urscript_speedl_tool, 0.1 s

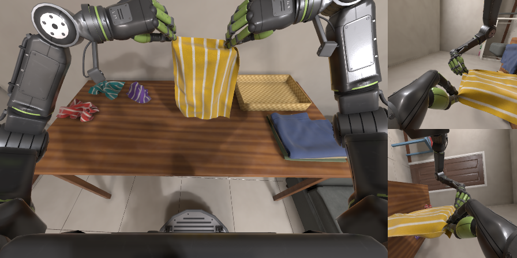R 104 154 420, -57 65 50, -81 -32 -50, 0, tips 14 42 124, 22 52 126, 4 49 125, -13 47 122, -28 49 109. L -64 138 420, 56 48 67, -79 55 26, 0, tips 16 -40 125, 21 -53 127, 9 -52 126, -13 -47 122, -28 -49 110. Base. Head 0 52. Camera 1351, 0 79 61, 100 0 0

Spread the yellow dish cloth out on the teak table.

speedl(in_tool([0.000, 0.000, 0.000, 0.00, 0.00, 0.00]), a=5) # right
rq_move(254) # right
set_thumb([0.000, 0.000, 0.000]) # right
set_index([0.000, 0.000, 0.000]) # right
set_middle([0.000, 0.000, 0.000]) # right
set_ring([0.000, 0.000, 0.000]) # right
set_little([0.000, 0.000, 0.000]) # right
speedl(in_tool([0.000, 0.000, 0.000, 0.00, 0.00, 0.00]), a=5) # left
rq_move(255) # left
set_thumb([0.000, 0.000, 0.000]) # left
set_index([0.000, 0.000, 0.000]) # left
set_middle([0.000, 0.000, 0.000]) # left
set_ring([0.000, 0.000, 0.000]) # left
set_little([0.000, 0.000, 0.000]) # left
set_base([0.000, 0.000, 0.00])
set_head([0.00, 0.00])
